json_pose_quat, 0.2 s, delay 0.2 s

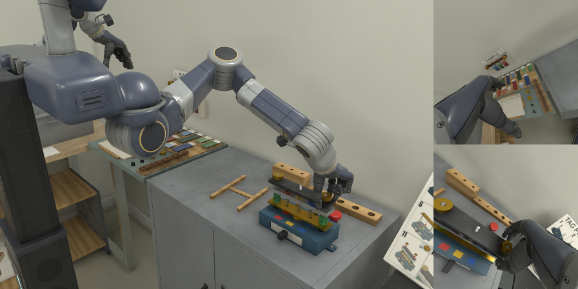R 487 -425 1042, 0 0 -100, 100 1 0, 50, tips 15 14 124, 24 79 125, 6 80 126, -10 40 66, -21 39 60. L 323 330 1303, 0 -1 -100, -97 -26 0, 96, tips 15 12 123, 21 -106 124, 4 -106 125, -13 -107 122, -28 -104 102. Base. Camera -254 -840 1555, 60 69 -40, 74 -67 -2
{"right": {"position": [0.487, -0.425, 1.042], "rotation": [0.001, -0.702, -0.712, -0.001], "gripper": 0.050, "thumb": [0.015, 0.014, 0.124], "index": [0.024, 0.079, 0.125], "middle": [0.006, 0.080, 0.126], "ring": [-0.010, 0.040, 0.066], "little": [-0.021, 0.039, 0.060]}, "left": {"position": [0.323, 0.330, 1.303], "rotation": [0.003, 0.794, -0.608, 0.001], "gripper": 0.096, "thumb": [0.015, 0.012, 0.123], "index": [0.021, -0.106, 0.124], "middle": [0.004, -0.106, 0.125], "ring": [-0.013, -0.107, 0.122], "little": [-0.028, -0.104, 0.102]}, "base": [0.000, 0.000, 0.000]}

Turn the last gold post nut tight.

{"right": {"position": [0.490, -0.423, 1.042], "rotation": [-0.002, -0.702, -0.712, 0.002]}}
